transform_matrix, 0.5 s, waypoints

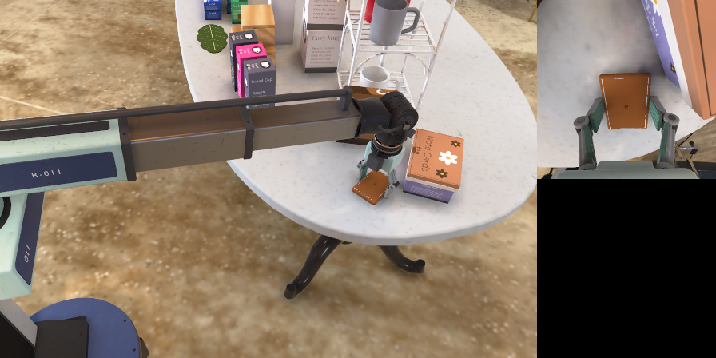R 899 62 12, 0 0 -100, 55 -84 0, 69. Base. Camera 474 -583 834, 15 65 -74, 98 -22 1
matrix: 0.836 0.548 0.000 0.899 0.548 -0.836 0.004 0.062 0.002 -0.003 -1.000 0.012; gripper: 0.069
base: 0.000 0.000 0.000

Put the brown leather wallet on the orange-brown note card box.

matrix: 0.772 0.636 0.000 0.899 0.636 -0.772 0.004 0.062 0.002 -0.003 -1.000 0.092; gripper: 0.060
